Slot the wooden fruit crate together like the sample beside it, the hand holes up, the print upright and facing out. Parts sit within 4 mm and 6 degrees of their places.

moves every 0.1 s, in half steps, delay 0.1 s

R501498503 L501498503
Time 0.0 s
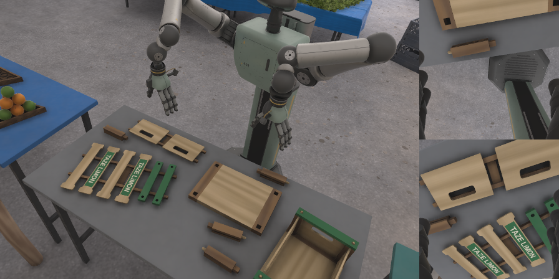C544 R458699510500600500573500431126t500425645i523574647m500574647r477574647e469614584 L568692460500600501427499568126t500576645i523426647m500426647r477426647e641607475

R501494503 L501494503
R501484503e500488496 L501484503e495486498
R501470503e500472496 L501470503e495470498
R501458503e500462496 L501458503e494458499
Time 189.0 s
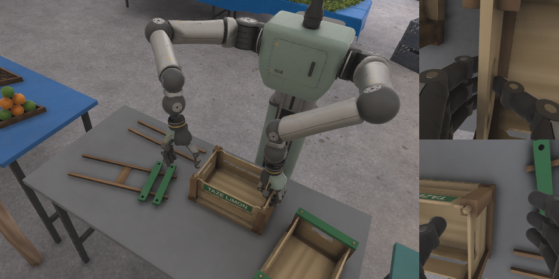C544 R485709435513597481408519535085t500444646i523547647m500547647r477548647e460625519 L572734416513599490415516550000t500511644i523493646m500493646r477494646e616613406

R427564535519484515500t500509500i500495500m500495500r500490500e510496469
R454568523516488514500t500510499i500495500m500495500r500496499e514504460
R481568509513492510500t500510499r500497499e514520456 Le495504502
R497558503508494506500t500509500
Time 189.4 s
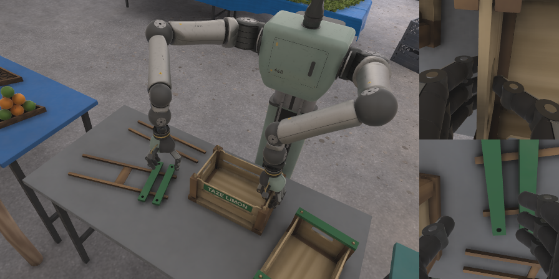C544 R469724443503600496403504526066t500454646i523538647m500538647r477537647e462625514 L572736416513599490415516550000t500511643i523493646m500493646r477494646e615615406

R503544499503498503500t500505499i500495499m500495499r500495499
R504526502t500501500i500499500m500499500r500499500
Rt500502500
Rt500502500
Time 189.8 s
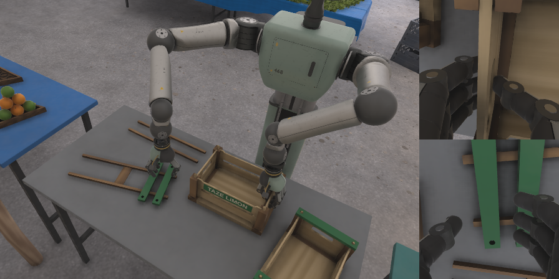C544 R468734443500600500403500523055t500461645i523534646m500534646r477534646e463629509 L572736416513599490415516550000t500511643i523493646m500493646r477494646e615614406

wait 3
R503498499
R503496497
hold
hold
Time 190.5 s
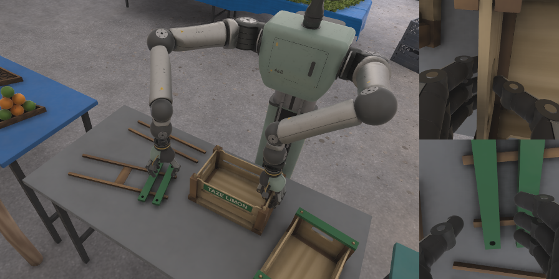C544 R468734443500600500403500524054t500463645i523535647m500535647r477535646e463629509 L572736416513599490415516550000t500511643i523493646m500493646r477494646e615614406

R502498501
hold
L502498501
hold
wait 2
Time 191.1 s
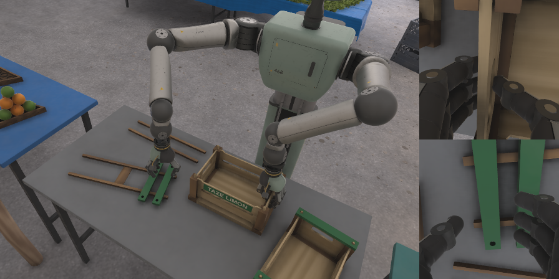C544 R468734442500600500403500524054t500463645i523535647m500535647r477535646e463629509 L572736416513599490415516550000t500511643i523493646m500493646r477494646e615614406

Ri500499500m500499500 L502500501t500479490i500512495m500511495r500516492
Rt500504500i500496500m500496500r500496500 Lt500490496i500505498m500505498r500507497
Ri500498499m500497499r500498500 Lt500500499i500500499m500500501r500500501
Rt500501500i500499500m500499500r500500501 Lt500501500i500499500m500499500r500499500
Rt500502500i500498500m500498500r500498500
Rt500507499i500497500m500497500r500496500 Lt500501500i500499500m500499499r500499499
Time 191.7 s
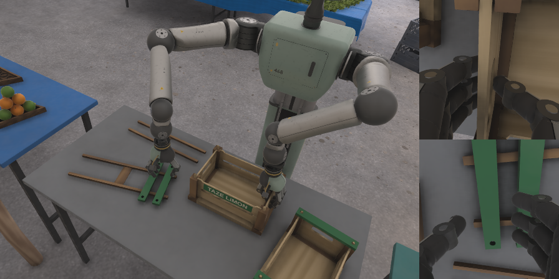C544 R468734443500600500403500524049t500465645i523532646m500532646r477533647e463629509 L572736416513599490415516550003t500513644i523491647m500492647r477492647e615614406

Rt500501500i500499500m500499500r500499500 Lt500502500i500498500m500498500r500499500
Rt500501500r500499500 Lt500506500i500493500m500493500r500493500
Lt500511500i500489500m500489500r500488500
Lt500511501i500488500m500488500r500487500
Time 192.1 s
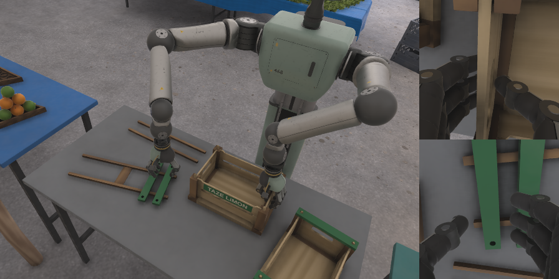C544 R468734443500600500403500524045t500468645i523531646m500530647r477531647e463629509 L572736416513599490415516550011t500516644i523487647m500488646r477488646e615614406

Li500492500
Lt500503500
Lt500501500
R504518502
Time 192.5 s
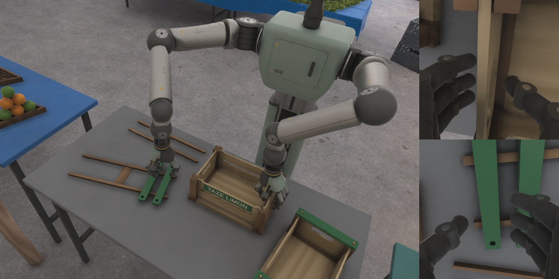C544 R468734443500600500403500524045t500468645i523531646m500530647r477531647e463629509 L572736416513599490415516550029t500525645i523478647m500478646r477478646e615614406

R505542502
R508554501
R505556502
R504548502
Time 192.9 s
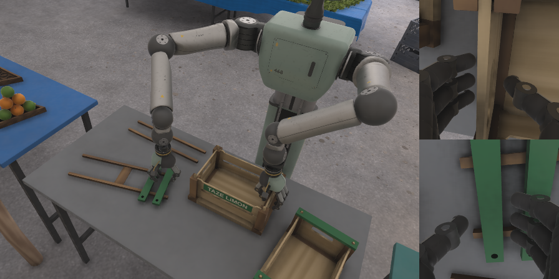C544 R469743442500600500403500524045t500468645i523531646m500530647r477531647e464633507 L572736416513599490415516550030t500525645i523477647m500477646r477477646e615614406

R504536502
R504520502 L504484502
L505462504
R502498501 L505436504
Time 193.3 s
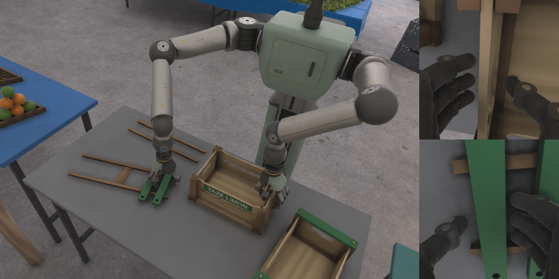C544 R469751443500600500403500524045t500468645i523531646m500530647r477531647e465638505 L572733416513599490415516550030t500525645i523477647m500477646r477477646e615613407

L504420502
L502416501
L504420502
R502498501 L504446502
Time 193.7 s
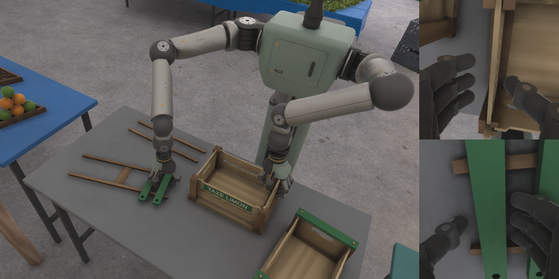C544 R469750443500600500403500524045t500468645i523531646m500530647r477531647e465638505 L572717417513599490415516550030t500525645i523477647m500477646r477477646e620603408

L502478501
hold
hold
Ri500499500m500499500 L504472486502500505500t500501500i500499500m500498500r500499500
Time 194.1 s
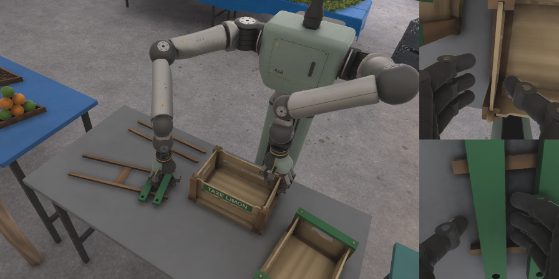C544 R469751443500600500403500524045t500468645i523531646m500530647r477531647e465638505 L572712417513599490415517550030t500525645i523477647m500477646r477477646e622598409

Rt500504500i500496500m500496500r500496500 L506444468504500511500t500505500i500495500m500495500r500495500e551470499
Rt500507500i500493500m500492500r500492500 L507432442510498518500t500508500i500492500m500492500r500492500e579472494
Rt500510500i500490500m500490500r500490500 L506436419515496524500t500510500i500489500m500490500r500489500e596488491
Rt500511500i500489500m500489500r500489500 L506436404517496530500t500511500i500489500m500489500r500489500
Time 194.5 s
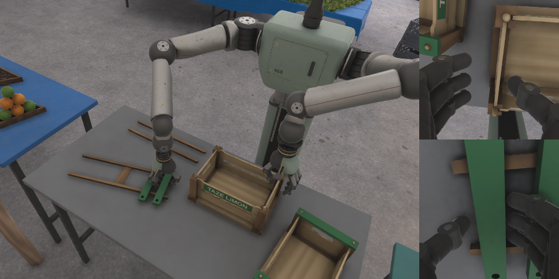C544 R469750443500600500403500524035t500472645i523526646m500525647r477526647e465638505 L572701407504600496413506550041t500530645i523472647m500471646r477472646e633593408

Rt500503500i500498500m500498500r500498500 L505438401518496532500t500512500i500488500m500488500r500488500
Rt500511496i500495498m500495498r500495498 L506442408516496532500t500513500i500488500m500488500r500488500
Rt500522491i500490496m500490496r500490496 L506448419515496529500t500513500i500488500m500488500r500488500
Rt500527487i500487495m500486495r500486495 L503454431512496523500t500513500i500489500m500489500r500489500
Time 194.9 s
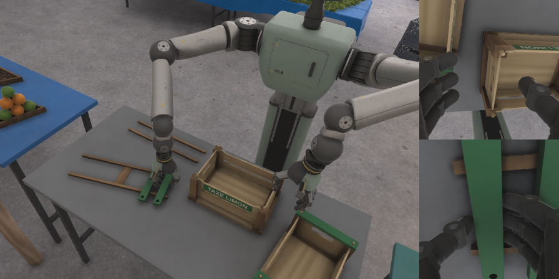C544 R469750442500600500403500524026t500477645i523521646m500521646r477521646e465638505 L572688387481598509414479546068t500543645i523457647m500457647r477457647e653595407

R501494503t500525488 L501462444509498515500t500512500i500489500m500489500r500489500
R499470502t500526488i500485495m500484495r500485495 L503468455506498511500t500511500i500490500m500490500r500490500
R500440500 L502476466505500509500
R504414502500502500500 L503486484
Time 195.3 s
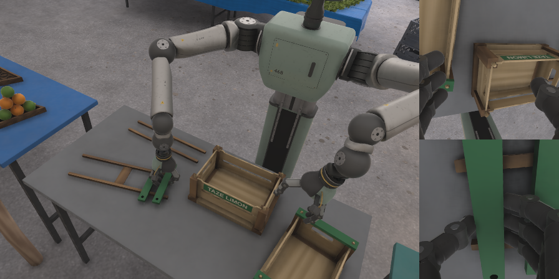C544 R469746442500600500403500524024t500479644i523521646m500521646r477521646e464637506 L572680375470594515416466543094t500557645i523444647m500444647r477444647e658596407

R504396502500504500500
R509386500500504500500e498444510 L501498503
R524384495502506501500e509426495
R561408486502508501500e517436477
